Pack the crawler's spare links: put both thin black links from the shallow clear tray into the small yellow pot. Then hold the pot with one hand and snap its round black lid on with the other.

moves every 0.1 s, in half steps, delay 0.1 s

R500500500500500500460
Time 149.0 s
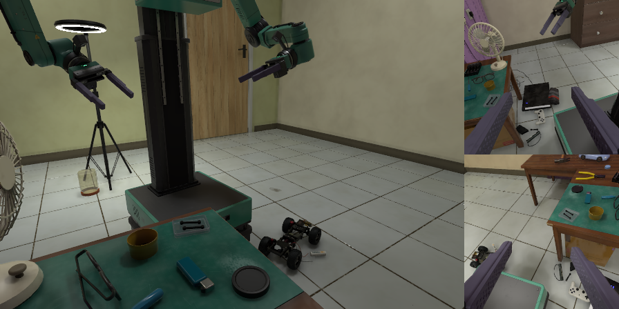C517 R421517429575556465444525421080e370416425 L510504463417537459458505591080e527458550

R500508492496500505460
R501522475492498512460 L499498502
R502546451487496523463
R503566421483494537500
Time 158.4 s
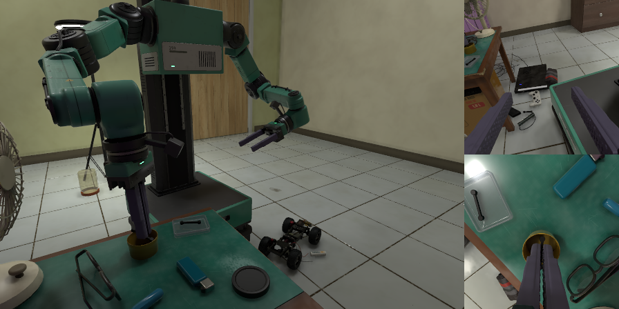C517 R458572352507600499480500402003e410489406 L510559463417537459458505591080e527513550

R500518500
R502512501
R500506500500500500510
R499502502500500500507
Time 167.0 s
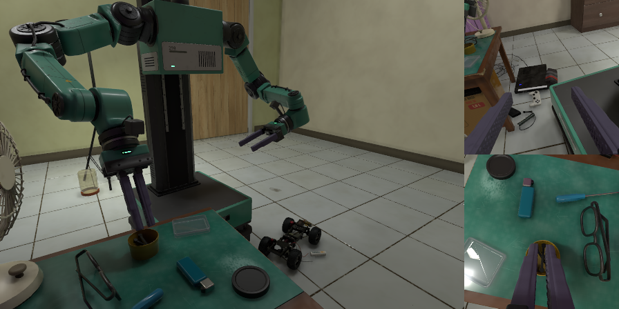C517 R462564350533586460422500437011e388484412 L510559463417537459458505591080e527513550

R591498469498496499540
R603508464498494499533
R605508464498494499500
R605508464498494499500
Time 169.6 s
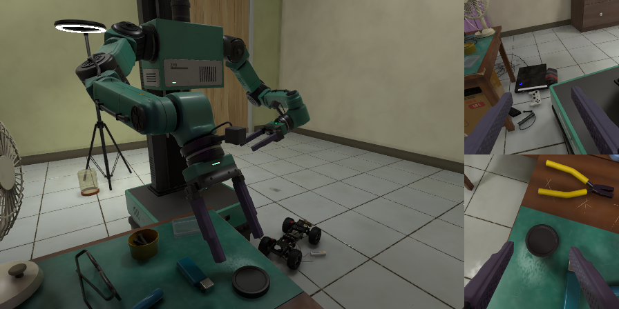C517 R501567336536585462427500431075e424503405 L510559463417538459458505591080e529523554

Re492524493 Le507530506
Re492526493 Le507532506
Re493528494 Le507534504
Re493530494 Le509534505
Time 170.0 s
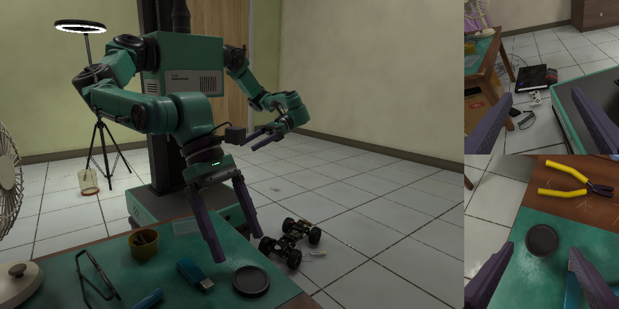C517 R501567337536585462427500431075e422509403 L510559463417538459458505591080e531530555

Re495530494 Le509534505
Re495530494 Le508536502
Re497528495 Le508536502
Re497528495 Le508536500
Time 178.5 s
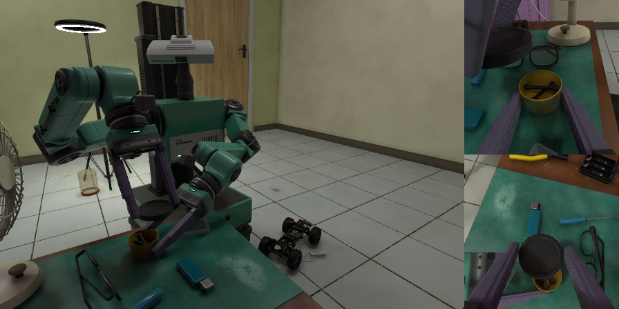C517 R464558348535584459424500435061e388540408 L457577352438541433426500568051e508560466

R464546516502500501500
R476542512
R490536505
R499526502
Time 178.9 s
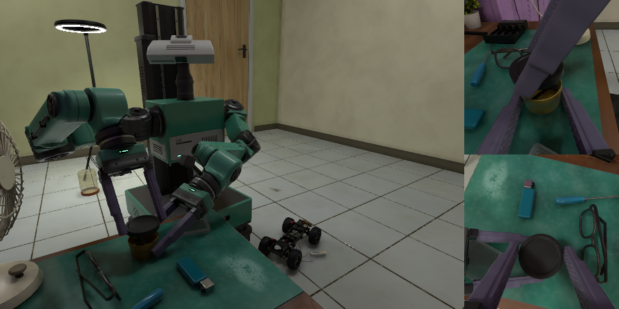C517 R458567351534585460424500435061e381540413 L457577352438541433426500568051e508560466

R499520502500500500492
R499516502
R501516502
R499518502
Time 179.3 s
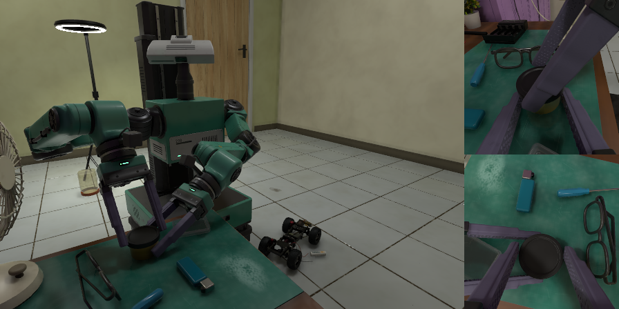C517 R458571351535585459424500435061e380540414 L457577352438541433426500568051e508560466

R499526502 L500496500
R499534502
R499540502
hold
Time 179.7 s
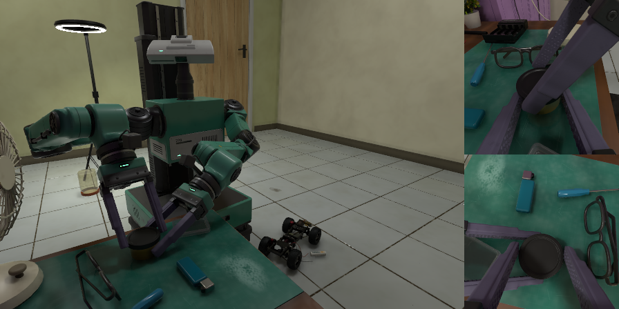C517 R458573351536584458424500435061e379539415 L457577352438541433426500568051e508560465

R499528502
hold
hold
R499510502
R499502502
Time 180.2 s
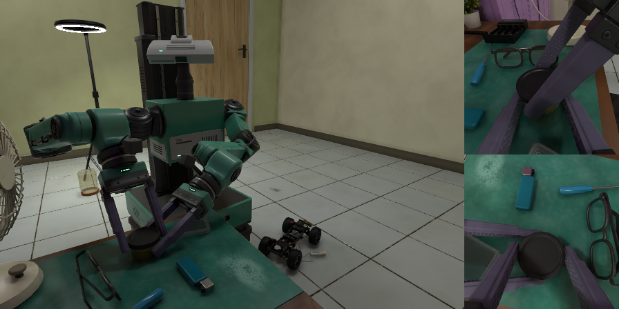C517 R458574351536584458424500435061e379540415 L457577352438541433426500568051e508560465

R500498500
R499496502
hold
hold
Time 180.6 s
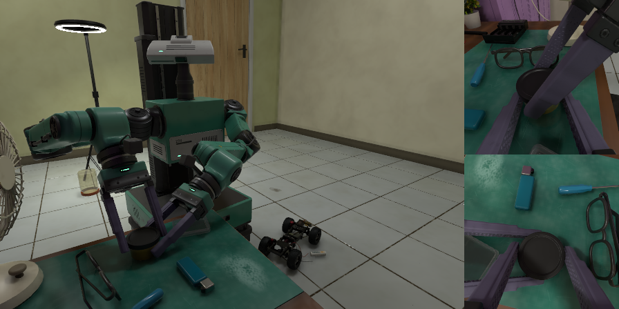C517 R458574351535585459424500435061e379540414 L457577352438541433427500568051e508560465

R501498502
hold
R499498502500500500512 L501498502500500500520
R499498502
hold
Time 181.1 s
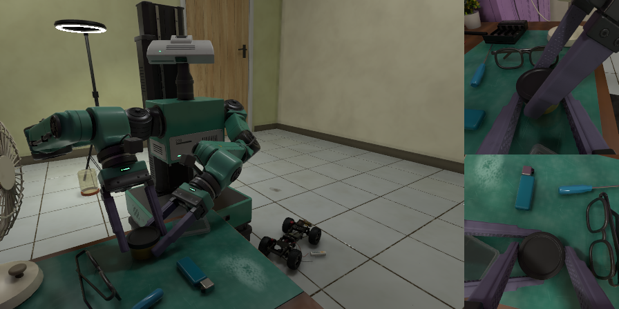C517 R458574351535585460424500435061e379540414 L457577352438541433427500568051e508560465

hold
R499494502 L501498502
R499482504 L512490514e525506507
R495466509 L526478531501500498500
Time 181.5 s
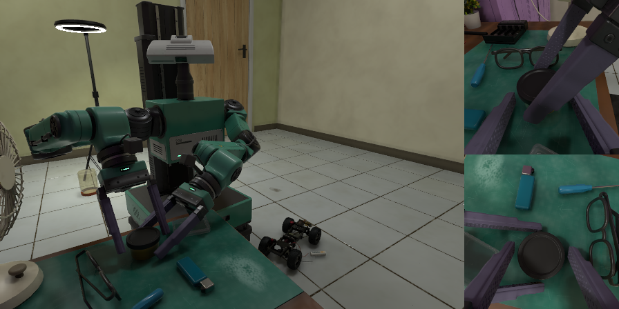C517 R458573351535585460424500435073e379540414 L457576353438541433427500568071e510560466

R489442516 L542462548
R481426523 L552452557503500497500
R474424532 L547456552
R470432537 L532466539
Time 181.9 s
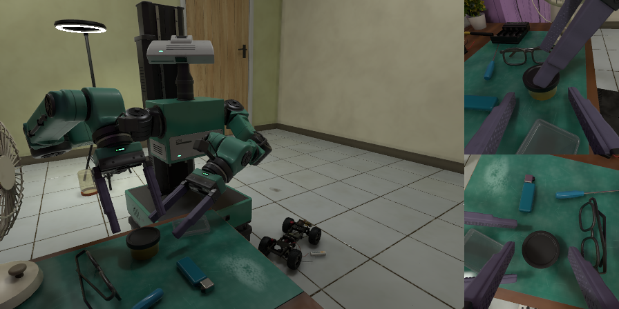C517 R455561355535585459424500435073e378538415 L467569363439543433426500567071e523564472

R474446530 L517482522
R483462522
R492480512
hold
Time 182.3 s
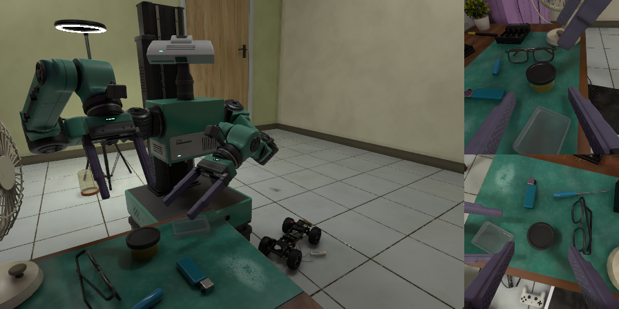C517 R450551360535584459424500435073e376536417 L470566366439543434426500568071e526565474

hold
hold
hold
hold
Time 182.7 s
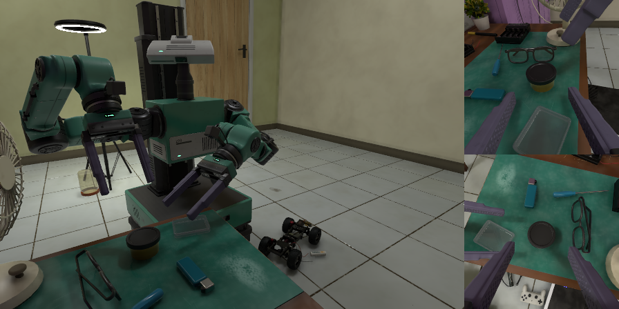C517 R450550360535585460424500435073e377536417 L470566366439543434426500568071e526564474

hold
hold
hold
hold
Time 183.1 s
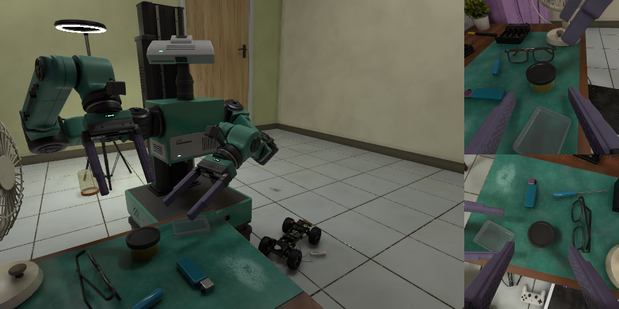C517 R450551360535585460424500435073e377536417 L470566366439543434426500568071e526564474

hold
hold
hold
hold
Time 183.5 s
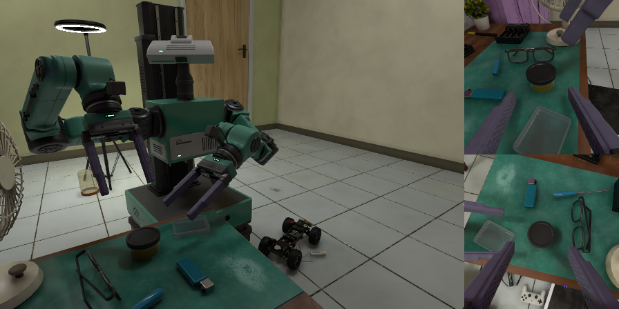C517 R450551360535585460424500435073e377536417 L470566366439543434426500568071e526564474

done
